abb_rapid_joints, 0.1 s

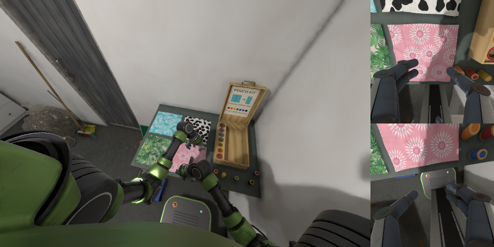R joints -45 -15 117 26 -70 138, 286 47 153, 0 0 -100, -9 -100 0, 56, tips 0 -37 145, 12 36 147, -12 36 147. L joints -16 6 95 39 -91 105, 481 30 153, 0 0 -100, -9 -100 0, 56, tips 0 37 146, 12 -35 146, -12 -35 146. Torso joints 779. Base. Camera 107 15 974, 56 12 -82, 22 -98 0
T_ROB_R: MoveAbsJ [-45.2,-15.5,116.5,25.9,-70.4,138.1], vmax, fine, tool0;
T_ROB_R: g_MoveTo 55.7;
T_ROB_R: Set_thumb [0.0,-37.1,145.2];
T_ROB_R: Set_index [11.5,35.6,146.6];
T_ROB_R: Set_middle [-11.5,35.6,146.6];
T_ROB_L: MoveAbsJ [-16.4,6.2,94.5,39.2,-91.0,105.5], vmax, fine, tool0;
T_ROB_L: g_MoveTo 55.5;
T_ROB_L: Set_thumb [0.0,37.2,145.5];
T_ROB_L: Set_index [11.5,-35.4,146.5];
T_ROB_L: Set_middle [-11.5,-35.4,146.5];
Set_torso [778.5];
Set_base [0.0,0.0,0.0];

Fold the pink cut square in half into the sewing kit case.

T_ROB_R: MoveAbsJ [-45.4,-15.6,116.7,25.7,-70.3,138.3], vmax, fine, tool0;
T_ROB_R: g_MoveTo 55.8;
T_ROB_R: Set_thumb [0.0,-36.6,145.6];
T_ROB_R: Set_index [11.5,36.0,146.6];
T_ROB_R: Set_middle [-11.5,36.0,146.6];
T_ROB_L: MoveAbsJ [-16.6,5.9,94.9,39.1,-91.0,105.6], vmax, fine, tool0;
T_ROB_L: g_MoveTo 55.7;
T_ROB_L: Set_thumb [0.0,37.8,145.3];
T_ROB_L: Set_index [11.5,-35.6,146.4];
T_ROB_L: Set_middle [-11.5,-35.6,146.4];
Set_base [37.5,1.2,1.7];
